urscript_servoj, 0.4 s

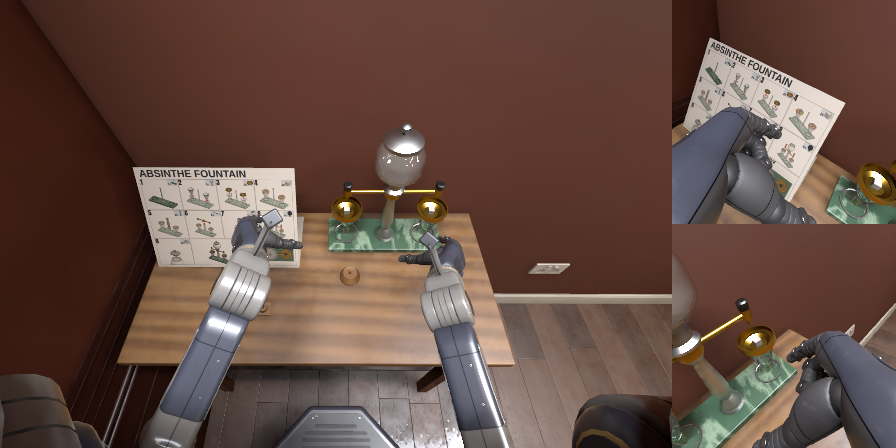R joints 3 -14 -10 108 -32 -45 96, 480 -199 223, 62 34 -70, 48 -88 0, 65, tips 15 -7 124, 15 101 125, 6 44 74, -10 40 66, -21 39 59. L joints -47 -8 24 117 -26 -61 94, 480 124 292, 55 -45 -70, -63 -78 0, 65, tips 15 8 124, 15 -101 125, 6 -43 74, -10 -40 66, -21 -39 59. Torso joints 803. Base. Head 0 54. Camera 105 0 835, 59 0 -81, 0 -100 0
servoj([0.0455, -0.2378, -0.1719, 1.8806, -0.5523, -0.7872, 1.6680]) # right
rq_move(82) # right
set_thumb([0.015, -0.007, 0.124]) # right
set_index([0.015, 0.101, 0.125]) # right
set_middle([0.006, 0.044, 0.074]) # right
set_ring([-0.010, 0.040, 0.066]) # right
set_little([-0.021, 0.039, 0.059]) # right
servoj([-0.8204, -0.1421, 0.4218, 2.0385, -0.4612, -1.0729, 1.6355]) # left
rq_move(83) # left
set_thumb([0.015, 0.008, 0.124]) # left
set_index([0.015, -0.101, 0.125]) # left
set_middle([0.006, -0.043, 0.074]) # left
set_ring([-0.010, -0.040, 0.066]) # left
set_little([-0.021, -0.039, 0.059]) # left
set_torso([0.803])
set_base([0.000, 0.000, 0.0000])
set_head([0.0020, 0.9415])

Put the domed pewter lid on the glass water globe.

halt
